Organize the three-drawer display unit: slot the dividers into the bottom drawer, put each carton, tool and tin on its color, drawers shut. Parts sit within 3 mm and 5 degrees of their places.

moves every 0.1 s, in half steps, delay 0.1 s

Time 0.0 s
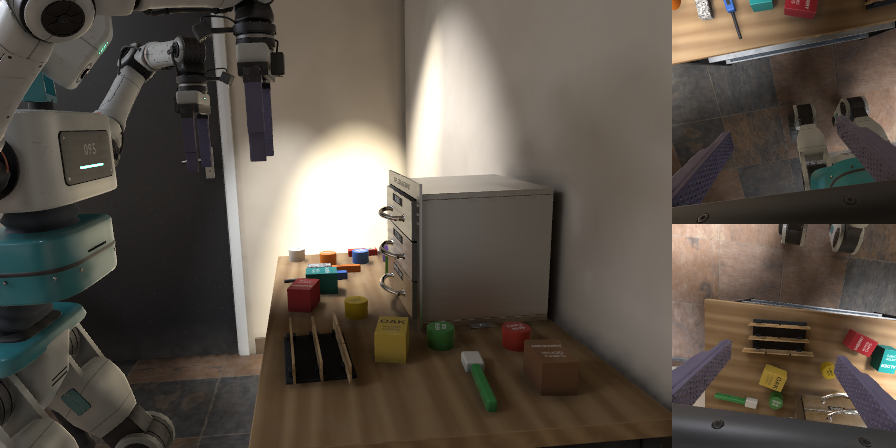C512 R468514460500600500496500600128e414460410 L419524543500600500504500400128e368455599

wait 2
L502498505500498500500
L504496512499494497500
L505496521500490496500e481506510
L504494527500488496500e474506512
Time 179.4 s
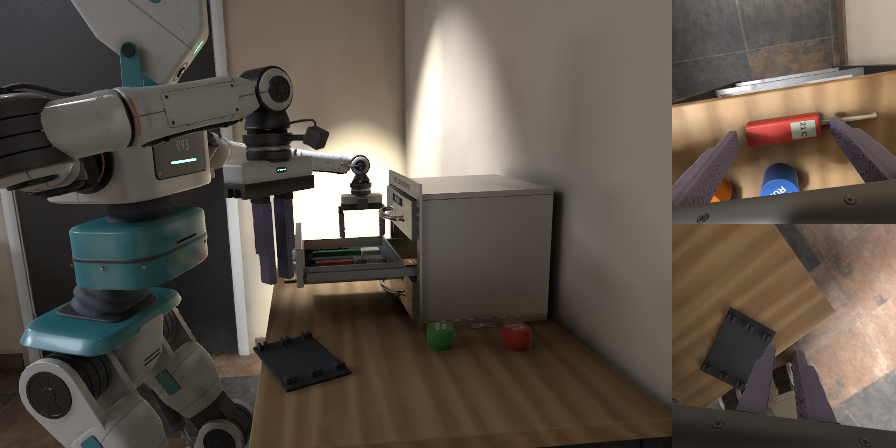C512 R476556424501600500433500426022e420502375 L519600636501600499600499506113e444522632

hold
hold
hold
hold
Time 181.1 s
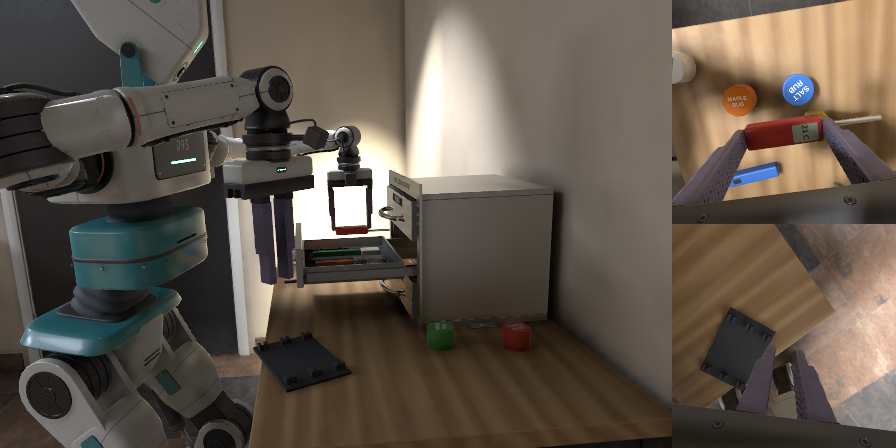C512 R476556424501600500433500426022e420502375 L509575602501600501600499507094e440517635

L468454376e547508477
L468460376e560514467
L468466376
L472476378e569510454
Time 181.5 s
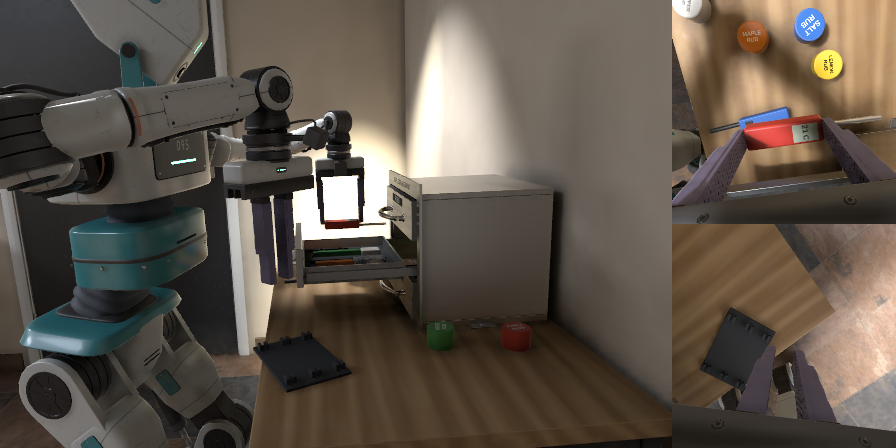C512 R476556424501600500433500426022e420502375 L501566576501600501600499507094e450519630

L473488385e566488450
L478504402e557488453
L482514418e542494463
L488522437e531492469
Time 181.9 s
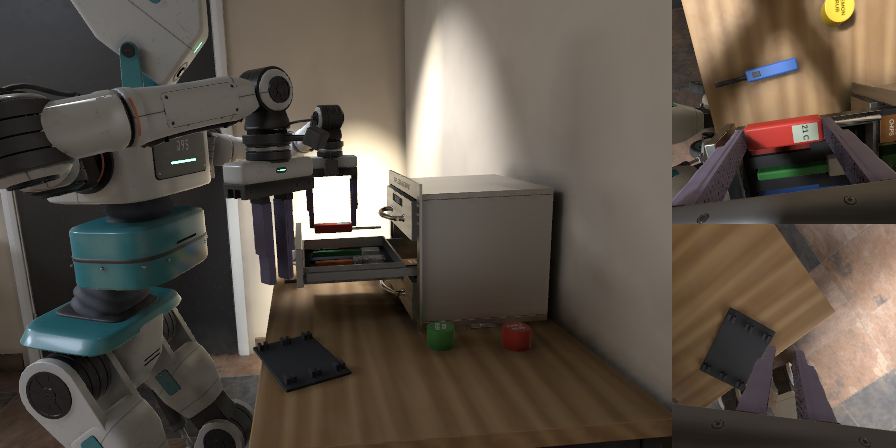C512 R476557423501600500433500426022e420502375 L496565553500600501600500507094e465518619

L491524456
L494528472
L497526486
L500516496
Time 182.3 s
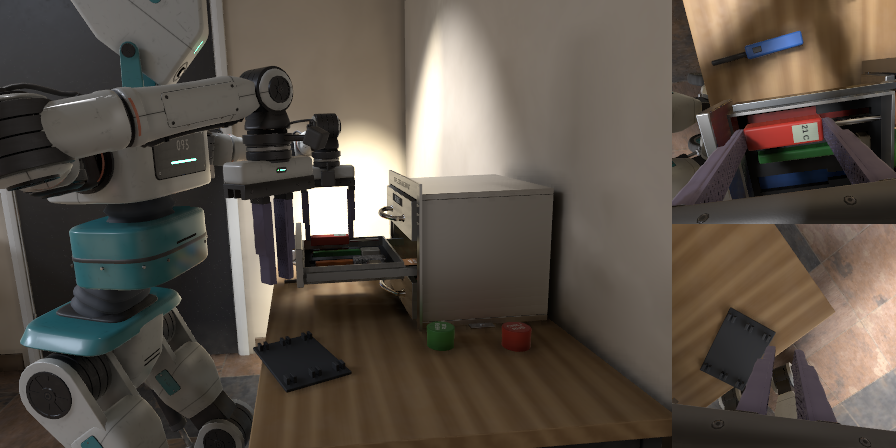C512 R476556424501600500433500426022e420502375 L494570544500600500600500507094e470518613

hold
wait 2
L499502502
L499504504
L499506508
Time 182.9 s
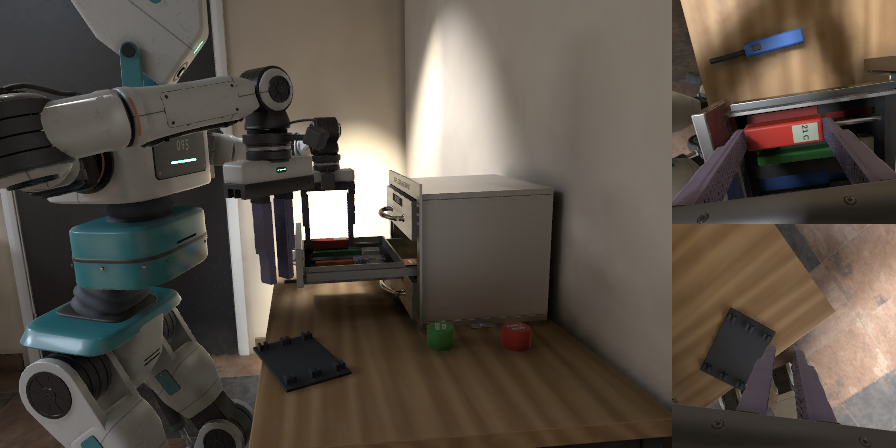C512 R476556424501600500433500426022e420502375 L494572544500600500600500507094e470519613

L500508506
L499510502
L500512500
L499512502
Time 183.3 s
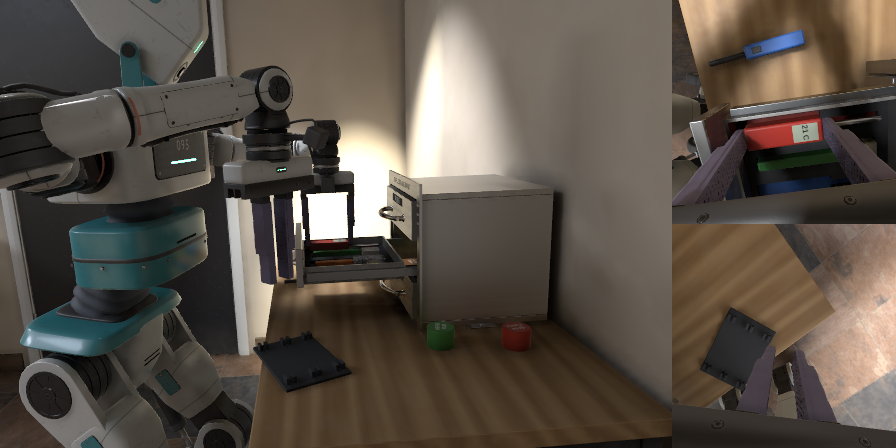C512 R476556424501600500433500426022e420502375 L494573545500600500600500507094e469520614

L499510502500500500510
L500506500498500499505
hold
L498502499500500500500
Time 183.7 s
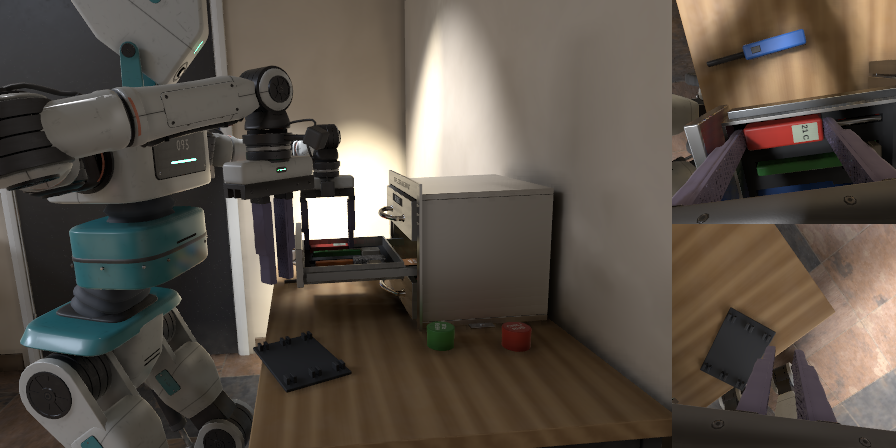C512 R476556424501600500433500426022e420502375 L494575545500600500600500507103e468521615

hold
hold
hold
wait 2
L500476500
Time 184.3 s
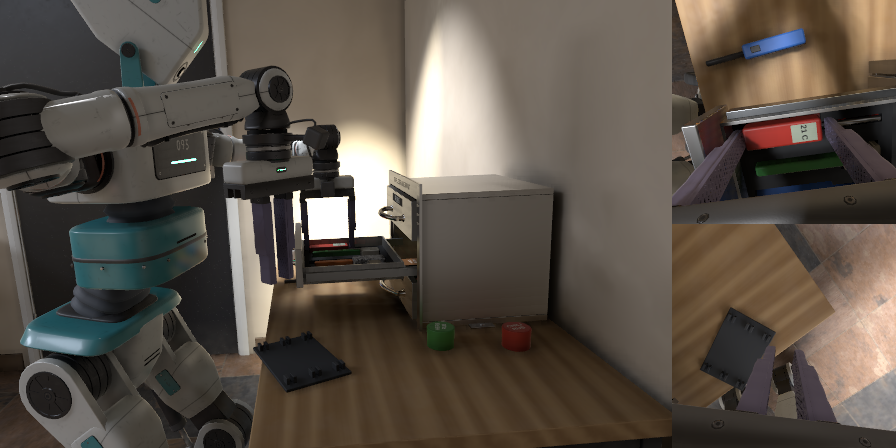C512 R476556424501600500433500426022e420502375 L494576545500600500600500507099e468521615

L499454502500500500460
L502452511500506500460
L506464528500514500460
L509478559499532497500
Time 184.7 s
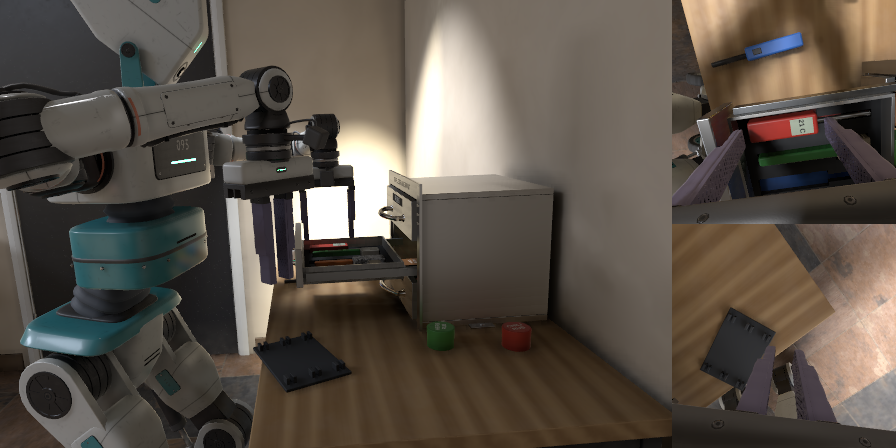C512 R476556423501600500433500426022e420502375 L494568546501600499600499505099e468518615

L510494585499550497460
L502514595498564499468
L493534591499574502500
L487554572499582504500
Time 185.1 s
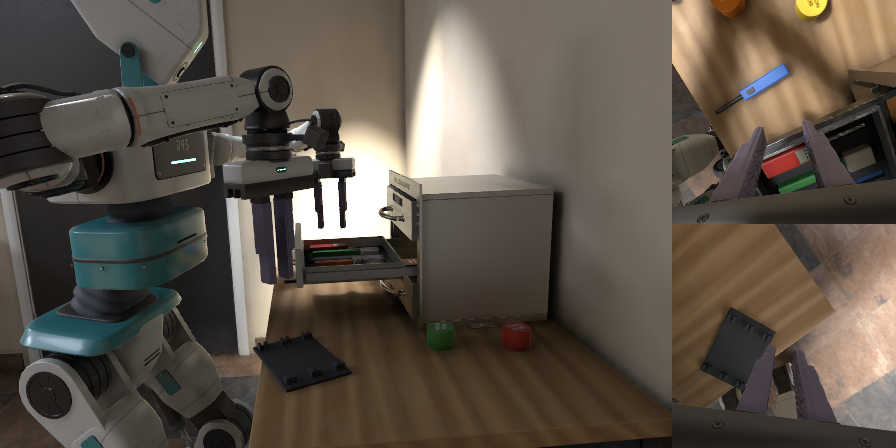C512 R476556424501600500433501426022e420502375 L495567562501600498596498472042e456516626

L484570552497584507500
L482580530496584509500
L484582513496582509500
L486572503496570509500
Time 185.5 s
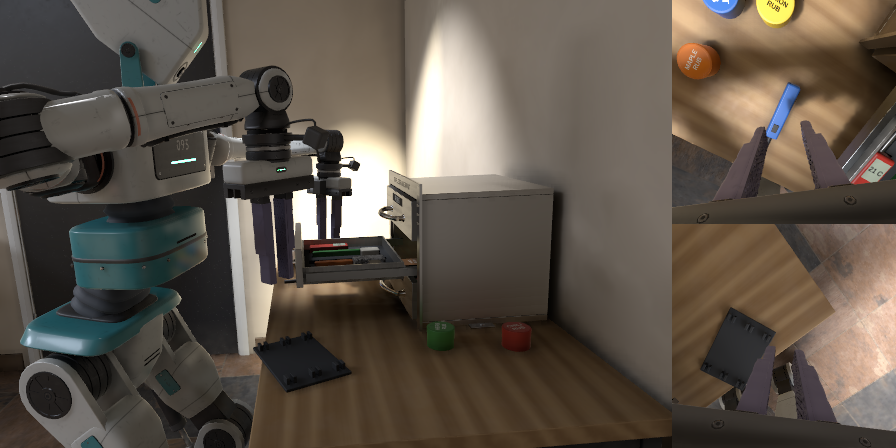C512 R476556424501600500433501426022e420502375 L492581574494600496562500422042e446517632

L489556496496556509500
L492540493496540505500
L496526494497524503500
L497512497499512502500
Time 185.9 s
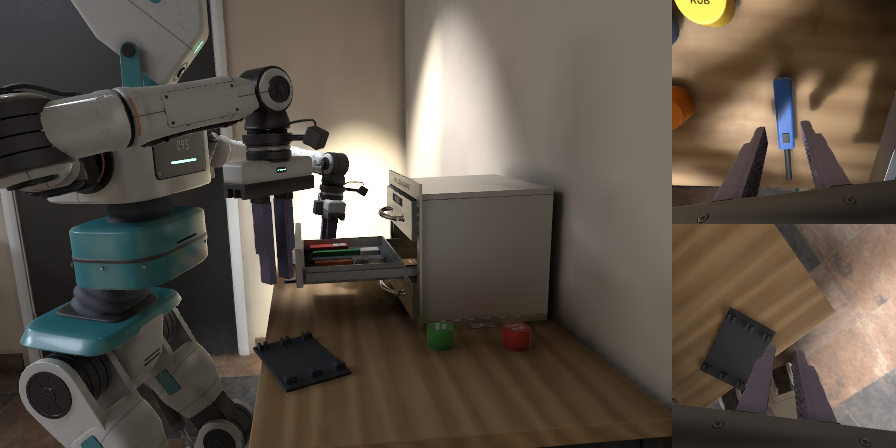C512 R476556424501600500433500426022e420502375 L490594574487599497523500403042e448521631

hold
hold
L502514501e502492501
L504528501e503500499
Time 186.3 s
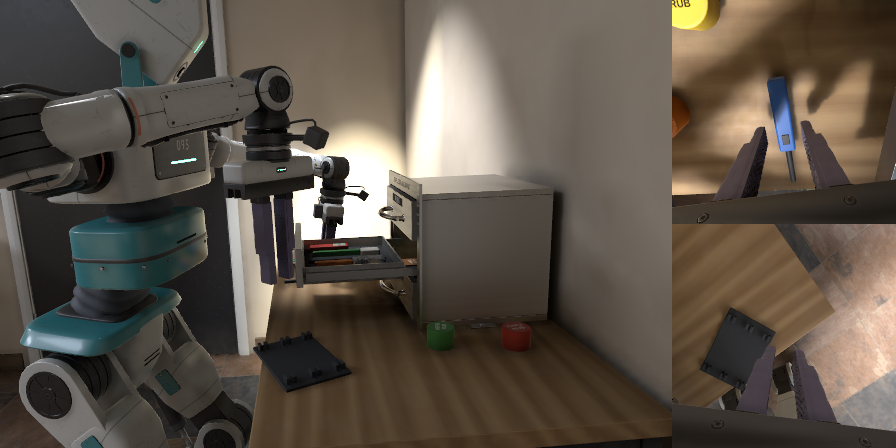C512 R476556424501600500433500426022e420502375 L489596573486599497518500402042e448522630

L504528501
L500524500501500498472
L498516499
hold
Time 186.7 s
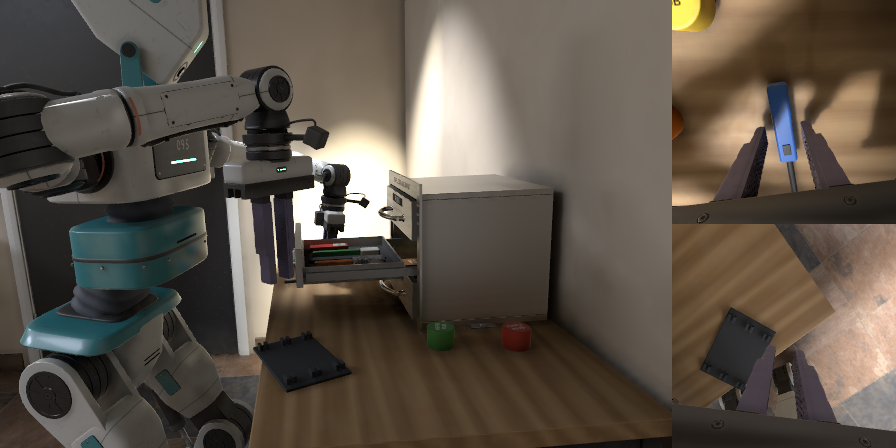C512 R476556424501600500433500426022e420502375 L490601574486599498518500402042e449522630

hold
hold
hold
hold
L501480503497496501500
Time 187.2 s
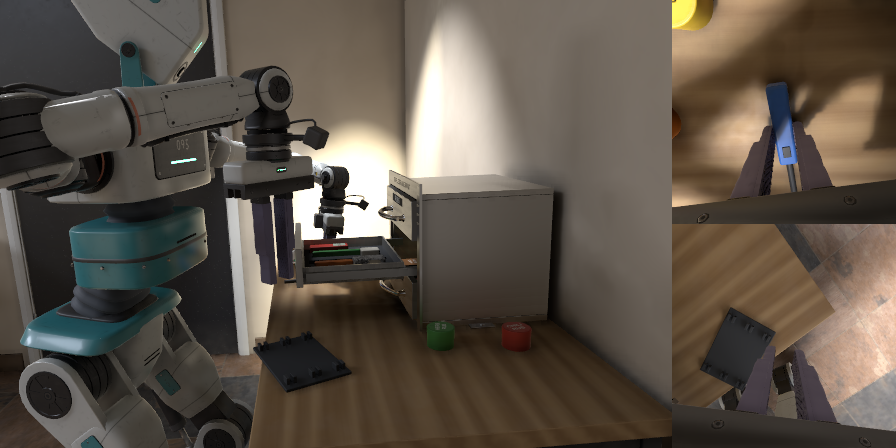C512 R476556424501600500433500426022e420502375 L490602574487599498518500402023e449523630

L504456506497490501500
L511426517496470505500
L518404526494450510500
L522392526494432515500
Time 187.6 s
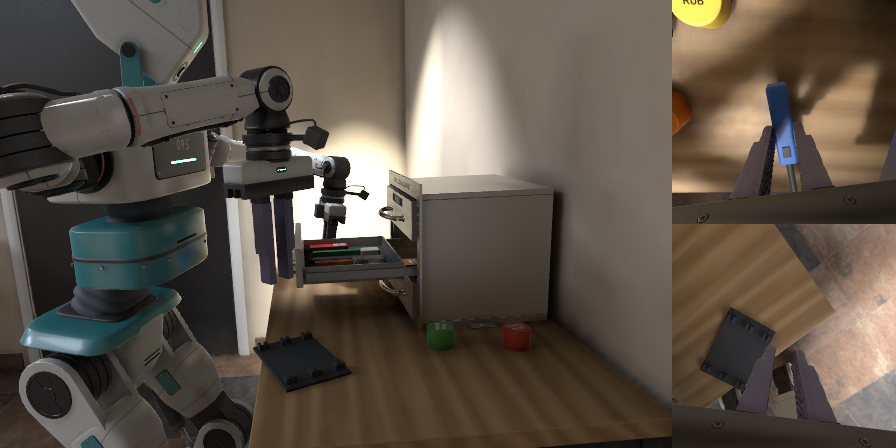C512 R476556424501600500433500426022e420502375 L491593575486599494529499404023e447520631

L520394514498422516500
L515414499501426513500
L511438487505434510500
L509454471508432512500
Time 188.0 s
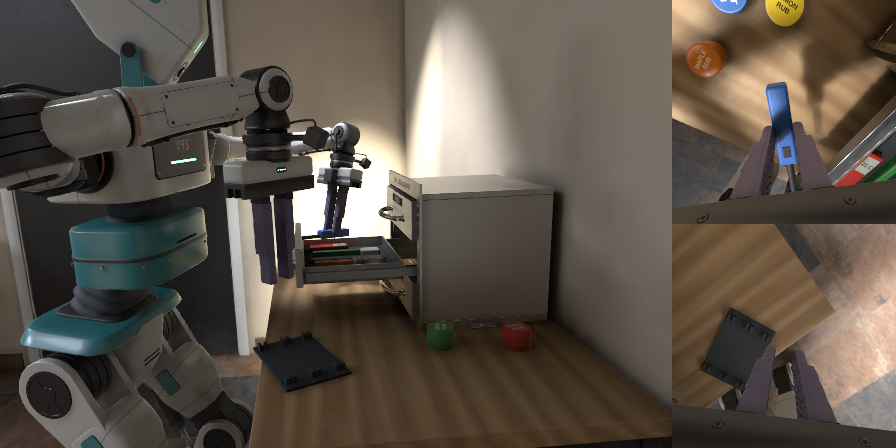C512 R476556424501600500433500426022e420502375 L495571578482597483574502432023e446516632

L508462458511424511500
L504472444514416508500e527490487
L502482432517412506500
L503490424516410504500
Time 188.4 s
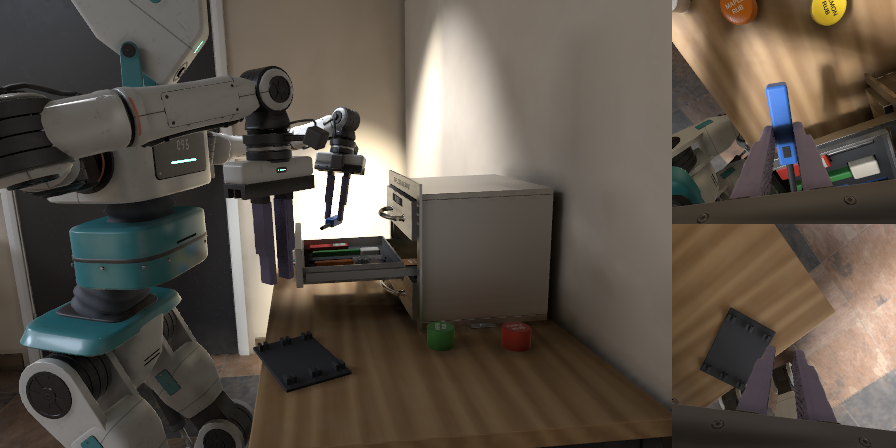C512 R476556424501600500433500426022e420502375 L497563570485597482598512483023e451515630

L503498420516410502500
L501504419515410499500
L500506416514408497500
L501510413511408494500
